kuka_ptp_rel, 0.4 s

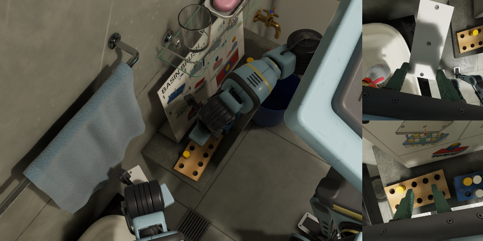R joints 110 -2 -85 77 64 -90 78, 546 80 67, 27 0 -96, -1 -100 0, 36. L joints 122 66 -82 107 92 -91 16, 506 355 174, 15 -6 -99, -42 -91 0, 57. Torso joints 378. Base. Camera 276 447 1101, 30 -33 -90, -82 -58 -6

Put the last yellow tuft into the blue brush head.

R: PTP_REL {A1 -0.21, A2 -9.44, A3 -0.30, A4 -11.11, A5 -2.84, A6 1.90, A7 -1.02}
L: PTP_REL {A1 0.03, A2 -0.10, A3 0.00, A4 0.02, A5 -0.02, A6 -0.05, A7 0.12}
L: GRIP(47.3)
